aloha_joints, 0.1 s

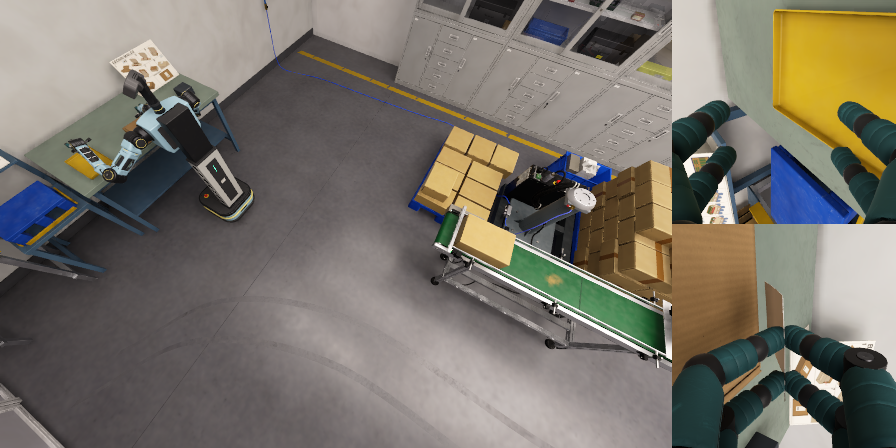R joints 37 17 -58 126 -14 -98 56, 506 -35 981, 89 -1 -45, 45 1 89, 0, tips 18 -5 129, 19 5 130, -19 5 130, -19 -5 130. L joints -1 63 13 110 50 -60 19, 559 466 970, 78 8 -62, -62 -3 -79, 71, tips 19 44 131, 19 -44 131, -19 -44 131, -19 44 131. Torso joints 647. Base. Camera -1571 559 2295, 18 -38 -91, -86 -51 4
[-0.018, 1.102, 0.231, 1.918, 0.879, -1.044, 0.327, 0.64, 0.019, 0.044, 0.131, 0.019, -0.044, 0.131, -0.019, -0.044, 0.131, -0.019, 0.044, 0.131, 0.650, 0.297, -1.007, 2.192, -0.237, -1.706, 0.981, 0.00, 0.018, -0.005, 0.129, 0.019, 0.005, 0.130, -0.019, 0.005, 0.130, -0.019, -0.005, 0.130, 0.647, 0.000, 0.000, 0.000]

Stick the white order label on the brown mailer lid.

[0.362, 1.066, -0.138, 1.756, 1.205, -1.024, -0.090, 0.64, 0.019, 0.044, 0.130, 0.019, -0.044, 0.131, -0.019, -0.044, 0.131, -0.019, 0.044, 0.131, 0.660, 0.212, -1.077, 2.140, -0.347, -1.757, 1.028, 0.00, 0.018, 0.015, 0.117, 0.019, -0.026, 0.106, -0.019, -0.026, 0.107, -0.019, 0.027, 0.106, 0.647, 0.000, 0.000, 0.000]
